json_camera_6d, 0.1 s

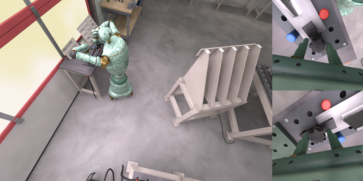R -597 -714 1776, -8 48 87, -49 74 -45, 50. L -673 -462 1631, -9 48 88, 50 78 -38, 50. Base. Camera 1351, 8 -48 -87
{"right": {"position": [-0.597, -0.714, 1.776], "rotation": [0.866, 0.468, -0.177, -0.494, 0.742, -0.453], "gripper": 0.050}, "left": {"position": [-0.673, -0.462, 1.631], "rotation": [0.864, -0.403, 0.303, 0.497, 0.782, -0.377], "gripper": 0.050}, "base": [0.000, 0.000, 0.000]}

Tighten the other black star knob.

{"right": {"position": [-0.597, -0.713, 1.776], "rotation": [0.866, 0.468, -0.177, -0.494, 0.742, -0.453], "gripper": 0.014}, "left": {"position": [-0.673, -0.461, 1.632], "rotation": [0.864, -0.402, 0.303, 0.496, 0.782, -0.377], "gripper": 0.014}, "base": [0.000, 0.000, 0.000]}
